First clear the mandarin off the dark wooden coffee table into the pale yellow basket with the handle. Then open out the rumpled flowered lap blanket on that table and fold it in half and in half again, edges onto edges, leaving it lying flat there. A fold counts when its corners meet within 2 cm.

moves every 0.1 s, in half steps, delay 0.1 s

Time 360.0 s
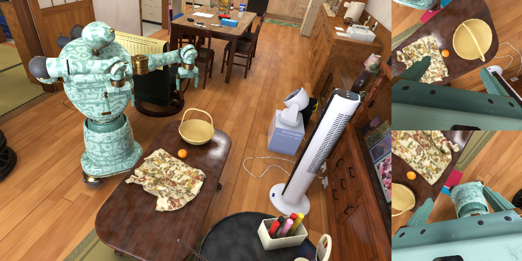C538 R421675509500600500410500457110e354614480 L503676575500600500590500543110e492649641

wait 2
L500500500500502500500
L500504500501504502500
R498498501 L500508500499506502500
L501510502499508504500
L501514502499512504500
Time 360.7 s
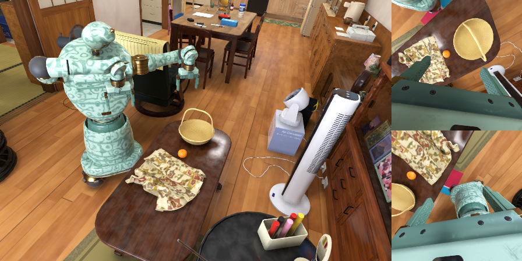C538 R421675509500600500410500457110e354614480 L503677574498600499592502539110e492650641

L501518498497514505500
L501520498498516507500
L499524498496518509500e500522500
L499528496496522509500e501526498
L500532494496524507500e501524498
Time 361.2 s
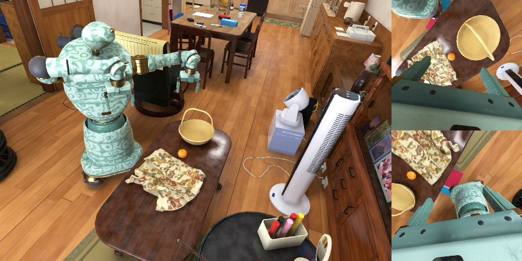C538 R421675509500600500410500457110e354614480 L504683574491600498596509525110e492654642

L500536492494528510500e501526498
Re500500500 L497538490492530510500e499530496
Re500498500 L495542489491532511500e500532494
L494544485491536511500e500532494
L491548484488538509500e500532492
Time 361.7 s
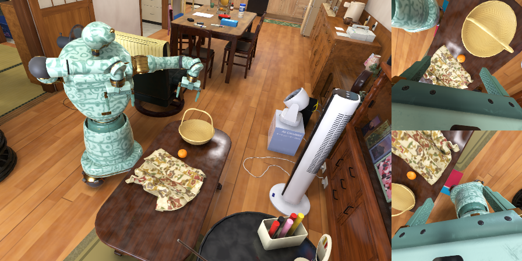C538 R421675509500600500410500457110e354614480 L503694571481598495598519496110e492661640

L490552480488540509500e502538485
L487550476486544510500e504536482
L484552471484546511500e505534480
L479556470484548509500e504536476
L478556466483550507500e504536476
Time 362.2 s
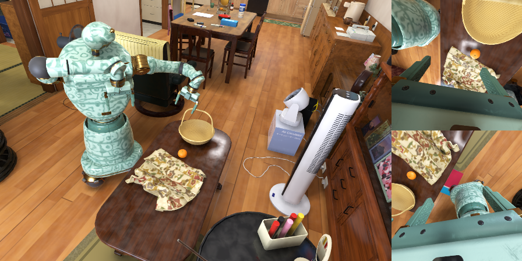C538 R421675509500600500410500457110e354614480 L500708565469595494586525455110e493670636

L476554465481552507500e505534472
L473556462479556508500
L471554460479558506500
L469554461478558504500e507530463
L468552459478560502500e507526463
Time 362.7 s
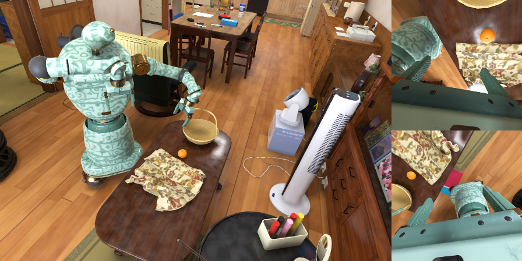C538 R421675509500600500410500457110e354614480 L494724555460592497549518415110e495679627

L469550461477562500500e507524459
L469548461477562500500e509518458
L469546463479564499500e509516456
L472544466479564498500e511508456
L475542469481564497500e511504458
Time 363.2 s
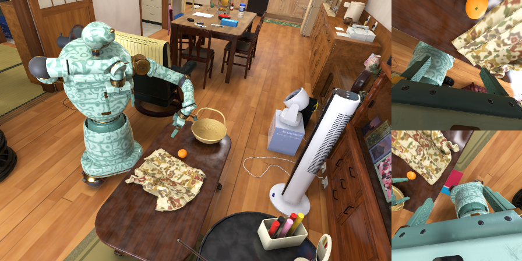C538 R421675509500600500410500457110e354614480 L486737544459591503493500400110e498685616

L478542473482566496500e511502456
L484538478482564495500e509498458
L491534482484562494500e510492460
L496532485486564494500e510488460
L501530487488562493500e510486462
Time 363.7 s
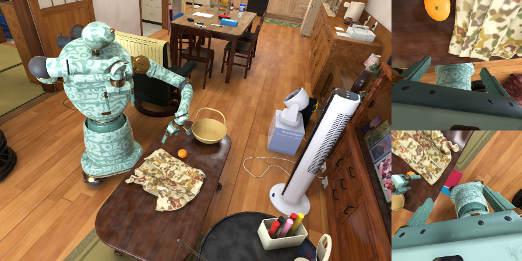C538 R421675509500600500410500457110e354614480 L482748538468594512437488424110e501685603

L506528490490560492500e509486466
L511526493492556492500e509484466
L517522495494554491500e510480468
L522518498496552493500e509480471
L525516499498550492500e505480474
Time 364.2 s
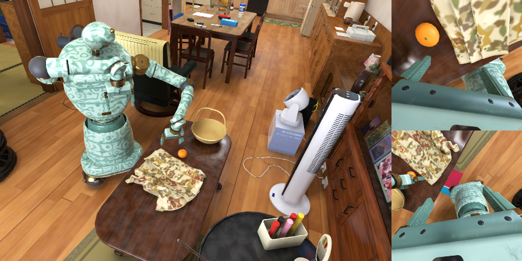C538 R421675509500600500410500457110e354614480 L485756536483597518406489469110e504681594

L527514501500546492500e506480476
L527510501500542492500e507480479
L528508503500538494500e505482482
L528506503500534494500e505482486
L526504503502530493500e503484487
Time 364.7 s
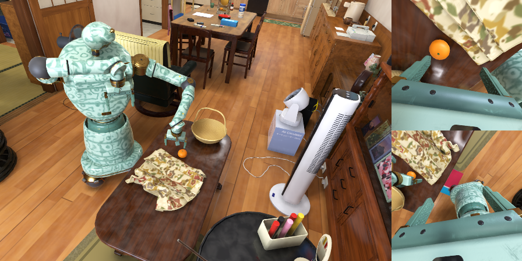C538 R421675509500600500410500457110e354614480 L493760536498597523400495509110e505675588

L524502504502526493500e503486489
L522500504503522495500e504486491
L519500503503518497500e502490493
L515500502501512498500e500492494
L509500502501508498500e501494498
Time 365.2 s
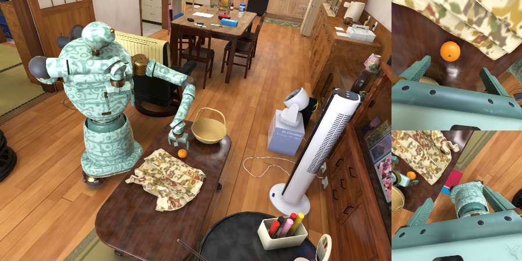C538 R421675509500600500410500457110e354614480 L499760537507597524405499530110e506672585

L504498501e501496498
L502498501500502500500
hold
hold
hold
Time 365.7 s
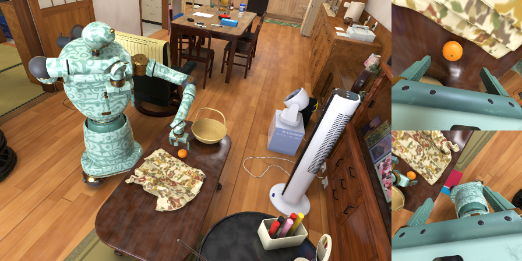C538 R421675509500600500410500457110e354614480 L500760537508597524406500533110e506671584

L505516503499500498480
L512536507
L517550510500500500500
L518556512
L513554511
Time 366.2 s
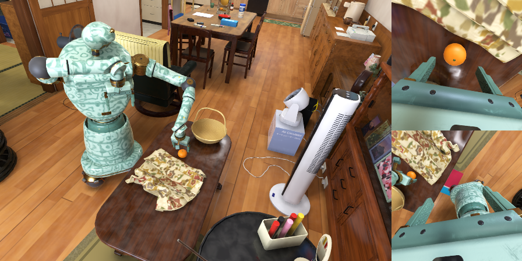C538 R421675509500600500410500457110e354614480 L503769539508597525406500533090e505674584

L511550511
L505542511
L503536510
L502530508
L502522506
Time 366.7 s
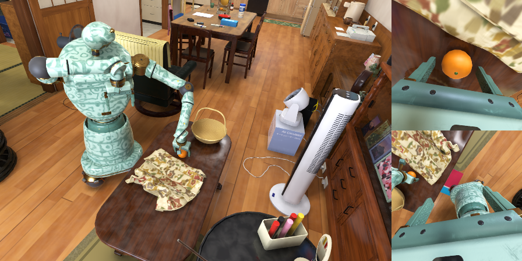C538 R421675509500600500410500457110e354614480 L505781542509597525406500533090e503681582

L501510504
L501500502
hold
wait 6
L500498500500500500497
hold
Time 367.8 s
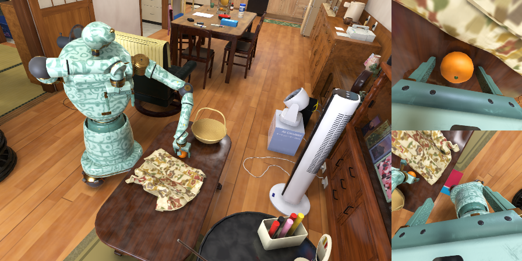C538 R421675509500600500410500457110e354614480 L505784542509597524406500533090e502682582

L500498500500500500497
hold
L498498501500500500497
hold
L501500502500500500497
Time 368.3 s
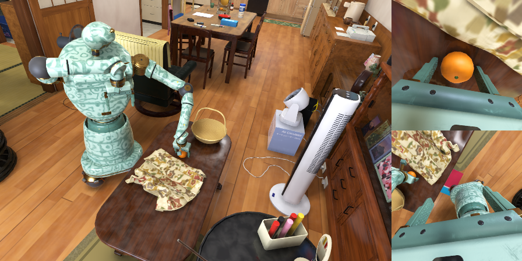C538 R421675509500600500410500457110e354614480 L505783542509597525406500533081e502682582

L501500502
L500498500500500500497
hold
L500498500500500500497
hold
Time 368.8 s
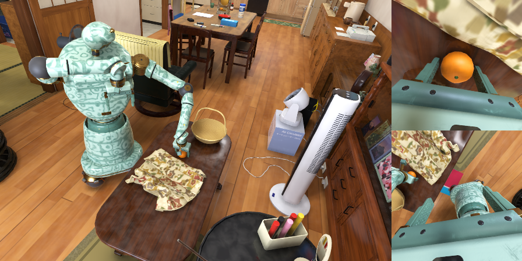C538 R421675509500600500410500457110e354614480 L505783542509597525406500533075e502682582

L498500501500500500497
hold
L501498502500500500497
L501498502
L500498500500500500497
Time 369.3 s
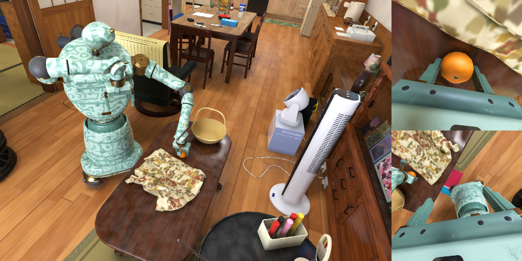C538 R421675509500600500410500457110e354614480 L505783542509597525406500533066e502682582

hold
L498500501500500500497
hold
L498500501500500500497
hold
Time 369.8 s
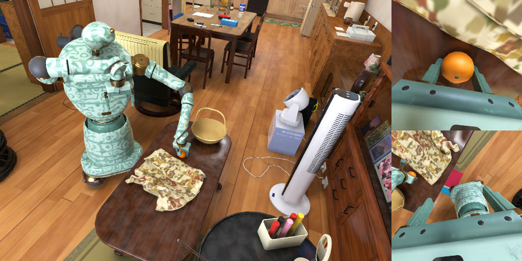C538 R421675509500600500410500457110e354614480 L505783542509596525406500533061e502682582

L500500500500500500497
L500500500500500500497
L500500500500500500497
L500500500498500501497
L500500500498500501497
L501500502500500500500
L501486502500500500497
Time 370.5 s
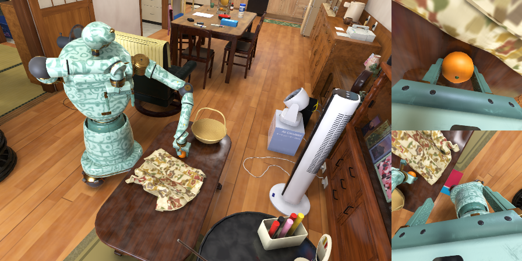C538 R421675509500600500410500457110e354614480 L505783542508597524406500533060e502682582

L501462502
L500436500
L500416500500500500497
L505412505499496498500
L516420512499492498500e515452531
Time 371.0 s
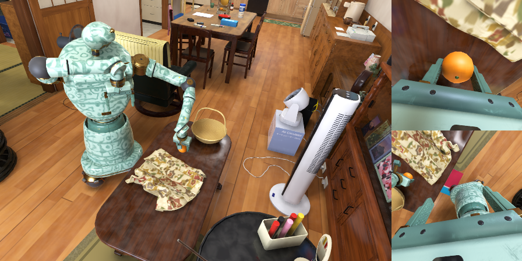C538 R421675509500600500410500457110e354614480 L505769542508597524406500533060e505675587

L532442527499484496500
L548470541498474492500
R501500502 L560488552495468491500
L565496557495466489500
L568498558495466489500
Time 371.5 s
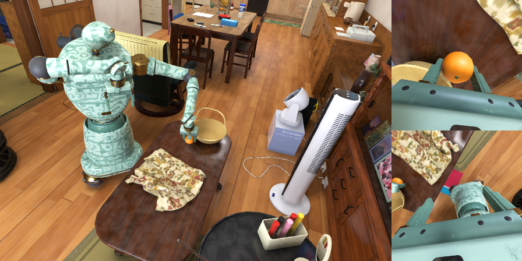C538 R421675509500600500410500456110e354614480 L517758552509597523401507512059e508666598

L568498558493464489500
L568498558493464489500
L568498558493466489500
L568498558495466489500
L567500556495466489500
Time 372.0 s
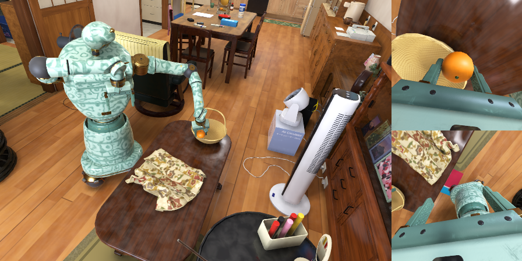C538 R421675509500600500410500457110e354614480 L535758569512597521404516478059e507662609

L558510553495470489500
L544528548496478493500
L532548541496486495500
L517568531
L506574523
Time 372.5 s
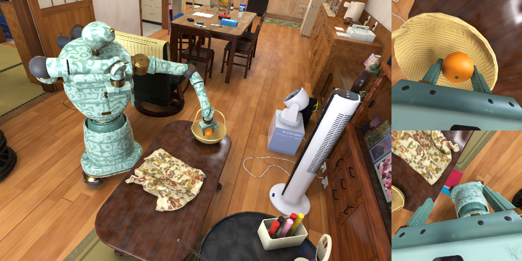C538 R421675509500600500410500457110e354614480 L548767581514597520412521457059e506664611

L503566518500500500500e499536465
L501552512
L499534504
L496520501
hold
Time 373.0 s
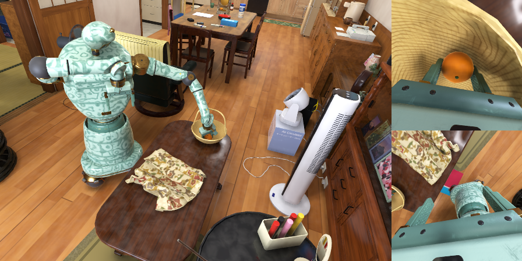C538 R421675509500600500410500457110e354614480 L549781585514597520412521457059e505673604

L500502500
L500502500500500500497
hold
hold
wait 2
L500502500499500498517
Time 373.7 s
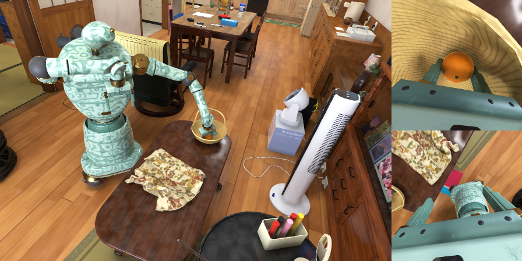C538 R421675509500600500410500457110e354614480 L549781585513597520412521457059e505673603

hold
hold
hold
hold
hold
L496480495
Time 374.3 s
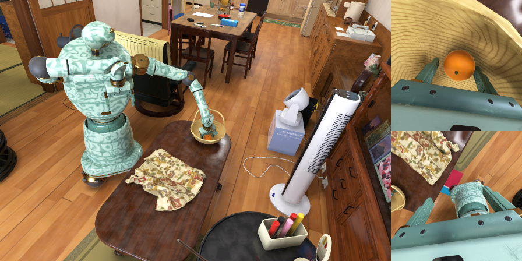C538 R421675509500600500410500457110e354614480 L549781585514597519412521457076e505673603

L492452488
L489422482
L485408477
L480410464499500502500
L473420447497500503500
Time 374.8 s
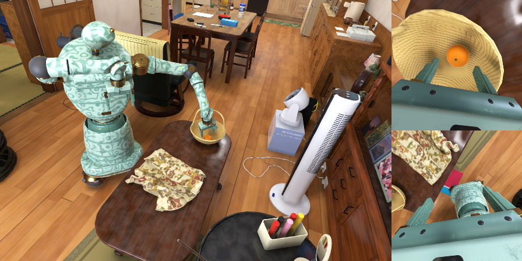C538 R421675509500600500410500457110e354614480 L546764580514597519412522457076e506664611

L466436428495502505500
L462448415494502508500
L460454407492502508500
L460456407491502506500
L458456408491502506500
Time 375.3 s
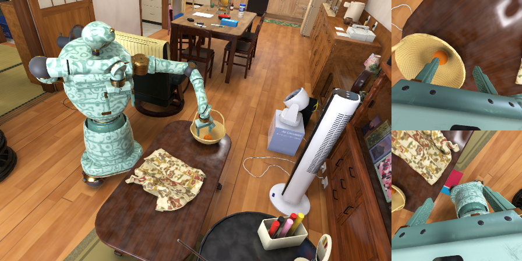C538 R421675509500600500410500457110e354614480 L537749559509599513411514457076e507660610

L458456406491502506500
L462460405491502506500e506498453
L464466404489502505500e506498445
L465470402488500503500
L467476401488500501500
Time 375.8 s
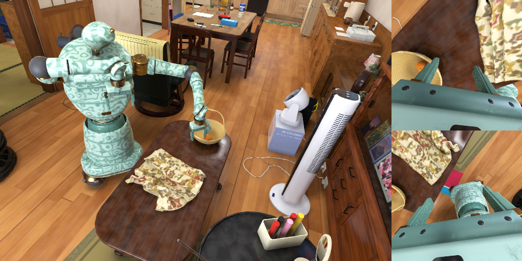C538 R421675509500600500410500457110e354614480 L527739533504600504410506458076e509661598

L468480397488500501500
L468480397487500499500
L468480397487500499500
L468480399487500499500
L470480396487500499500
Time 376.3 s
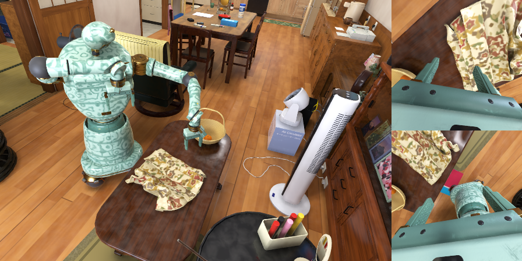C538 R421675509500600500410500457110e354614480 L519733504504600493410501457076e507663579

L470480396487498499500e477498423
L468480397487498499500
L469480403487500499500
L476482419487500499500
L481486439491500498500
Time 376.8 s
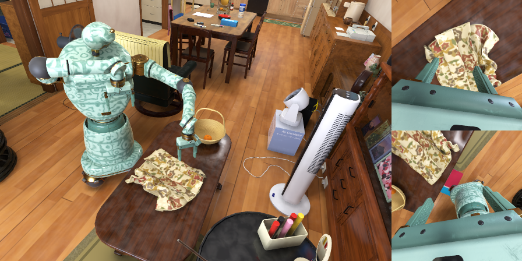C538 R421675509500600500410500457110e354614480 L511728476504598483410496457076e500663558

L491492467496500499500
L497498488
hold
hold
hold
hold
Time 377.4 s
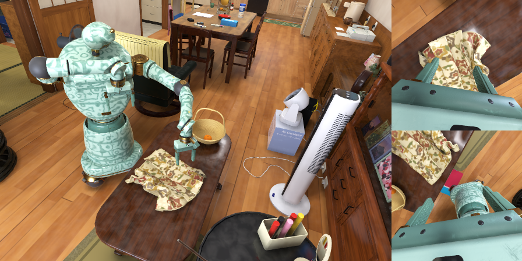C538 R421675509500600500410500457110e354614480 L509727470504598480410495457076e496664551

L501498504
hold
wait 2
R500500500
R506508492499494498500
R515524477501484496500
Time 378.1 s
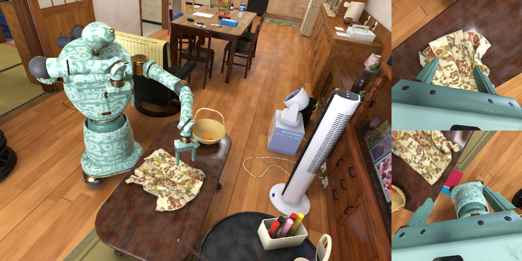C538 R421675509500600500410500457110e354614480 L509727470504598480410495457076e497664552

R524542460503476495500
R529562447502468493500
R531582438500462494500e506598467
R525600431498460494500e507614471
R517616431497460497500e501618479
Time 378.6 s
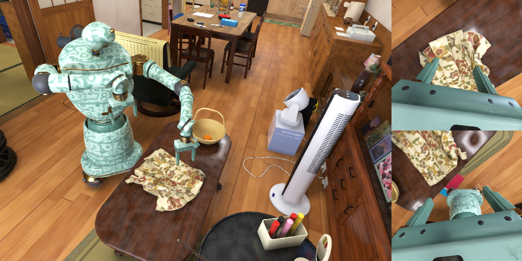C538 R428689497504600503424505436110e356631473 L509727470504598480410495457076e497664552

R504628437496460499500e494620487
R492626446494462502500e491612496
R483616459495466504500e490598503
R480598472495474505500e491578506
R483570484495482505500e493556506
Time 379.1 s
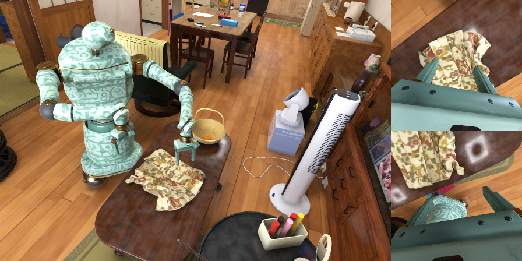C538 R429722482502600502451503413110e355661471 L509727470504598480410495457076e496664552

R490538492497490503500
R495512497
hold
hold
hold
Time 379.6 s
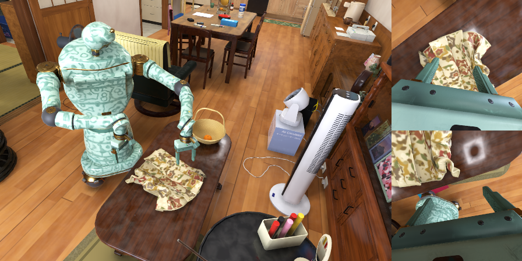C538 R426732479500600500459500409110e354669472 L509727470504598480410495457076e497664552

hold
hold
R499496502
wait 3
R500506500 L498506501e501512502
R500520500e502516493 L498522501e502540501
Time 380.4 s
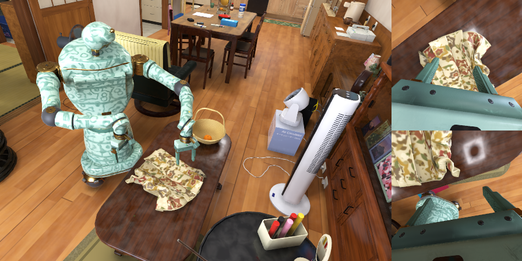C538 R426731479500600500459500409110e354669472 L509727470504598480410495457076e497664552

R501536502502498501500e502530485 L500540500501500502500e509564502
R500548500e502542479 L500552500e513576501
R500556500e502548479 L500558500e513578501
R498550501e502542479 L500548500500500500500e511568501
R499540502e502536479 L501540502e513560501
